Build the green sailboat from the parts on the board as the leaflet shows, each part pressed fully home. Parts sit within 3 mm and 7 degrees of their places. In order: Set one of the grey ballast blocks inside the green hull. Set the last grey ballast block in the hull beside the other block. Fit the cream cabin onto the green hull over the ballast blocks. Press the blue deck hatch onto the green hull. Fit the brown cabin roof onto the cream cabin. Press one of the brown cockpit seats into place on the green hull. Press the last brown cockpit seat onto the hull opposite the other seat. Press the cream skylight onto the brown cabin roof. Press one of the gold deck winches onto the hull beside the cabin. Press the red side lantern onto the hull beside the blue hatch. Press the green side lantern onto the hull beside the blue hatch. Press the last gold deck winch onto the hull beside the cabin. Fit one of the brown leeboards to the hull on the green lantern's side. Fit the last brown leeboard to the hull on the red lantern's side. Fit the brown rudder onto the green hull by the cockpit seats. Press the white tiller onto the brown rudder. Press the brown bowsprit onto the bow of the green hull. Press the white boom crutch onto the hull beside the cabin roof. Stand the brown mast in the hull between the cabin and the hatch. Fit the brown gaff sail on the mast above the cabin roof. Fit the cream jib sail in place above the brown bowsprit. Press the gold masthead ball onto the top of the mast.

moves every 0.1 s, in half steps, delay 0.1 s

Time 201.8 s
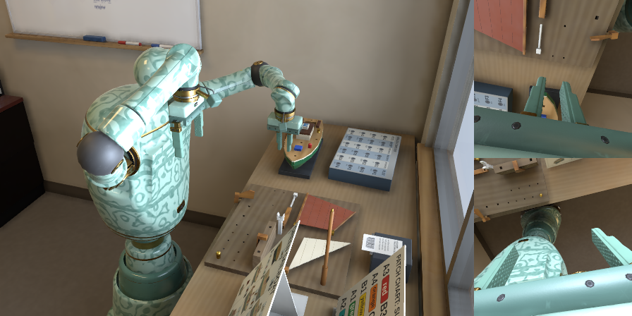C530 R468632499500600500468500405110e429608446 L537684582505599510411500545023e521636647

L483504431498538502500
L481506431496538501500
L481508431496538501500
L481508431498538502500
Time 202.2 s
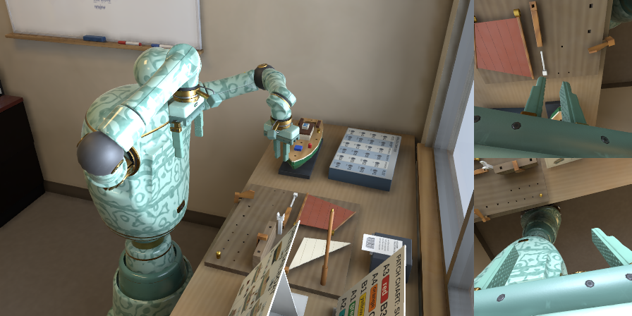C530 R468632499500600500468500405110e429608446 L534685568506600507427500568023e524636635

L481508431498538502500
L481510431498538502500
L482512429498540502500
L483512431498538502500
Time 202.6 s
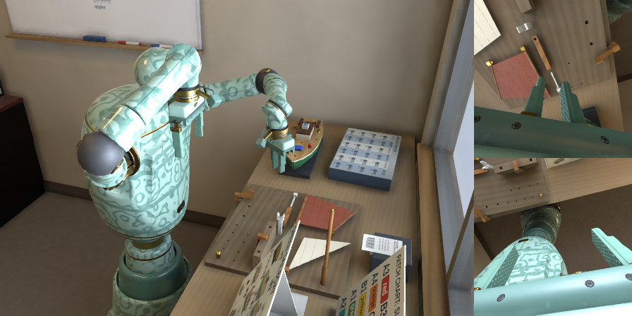C530 R468632499500600500468500405110e429608446 L530687553506600504448499586023e525636623

L481514431498538502500
L481516431498540502500
L481516431497540504500e496516440
L481518431497538504500
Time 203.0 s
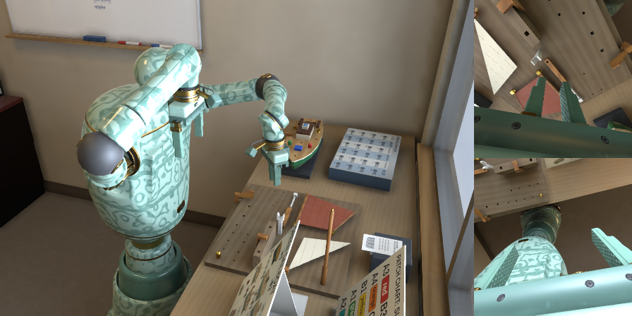C530 R468632499500600500468500405110e429608446 L526691539505600502474500597023e524637610

L481520433498538502500
L481524433500538502500
L481528433500538502500
L481532433500538502500
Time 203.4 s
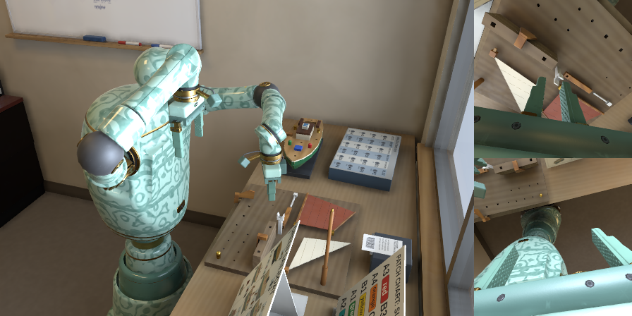C530 R468632499500600500468500405110e429608446 L522695525503600500502500600023e521640596

L482534439498534502500
L485536446498530502500
L488540457500524500500
L491544465500520500500
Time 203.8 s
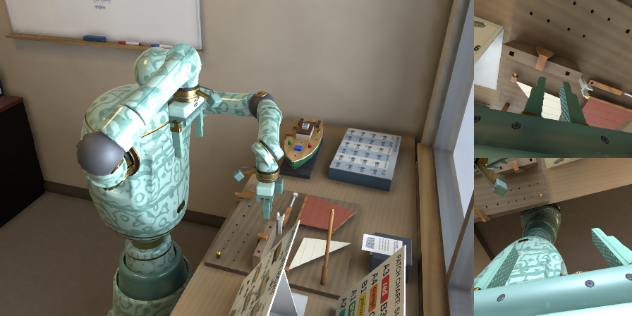C530 R468632499500600500468500405110e429608446 L518703512501600499526501597023e517645585

L494538480498512500500
L496530491498506500500
L498516498
L500506500500500500500
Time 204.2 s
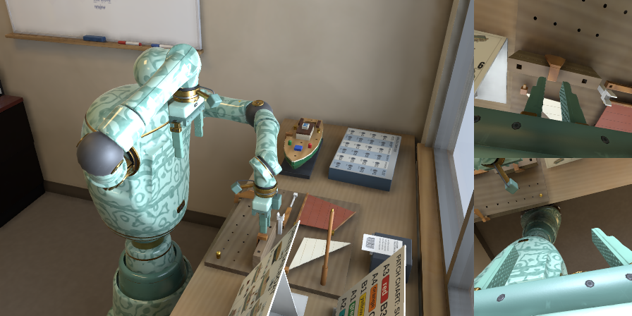C530 R468632499500600500468500405110e429608446 L517710508501600499533501594023e516648582

hold
hold
L498510502500500498500
L498522502503500496500
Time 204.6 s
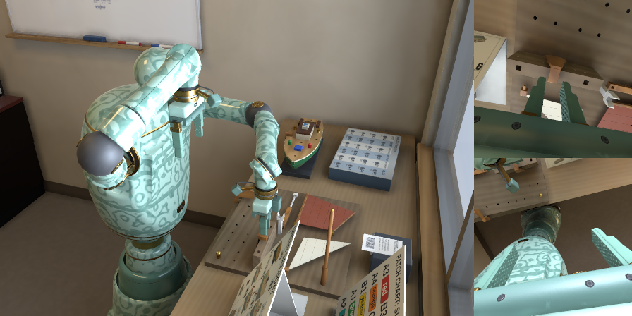C530 R468632499500600500468500405110e429608446 L517711508501600499533501594023e516649582

L498530500
L500530500
L500524500
L502516502
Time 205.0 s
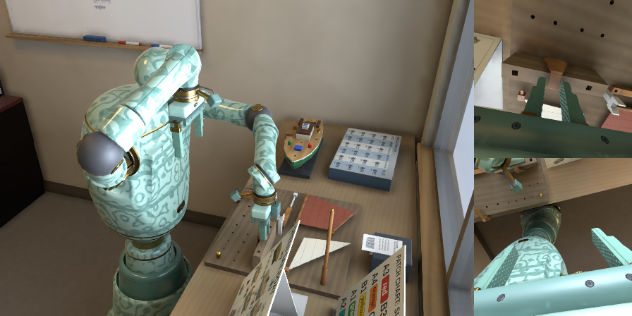C530 R468632499500600500468500405110e429608446 L517717508502600500533499594023e515652581

hold
hold
hold
L498500500500500500477
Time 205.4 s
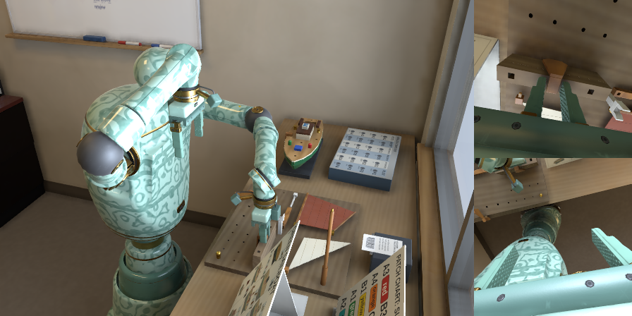C530 R468632499500600500468500405110e429608446 L517718508502600500533499594023e515653581

Le500508500
hold
hold
hold
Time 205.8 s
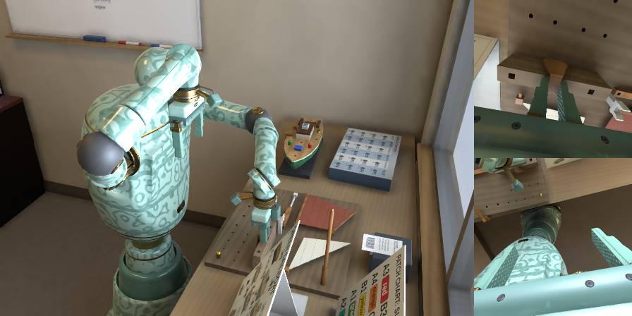C530 R468632499500600500468500405110e429608446 L517718508502600500533499594015e515654581

hold
L500488500
L500476502
L500460502
L501446504500498500500
L505432515500490500500
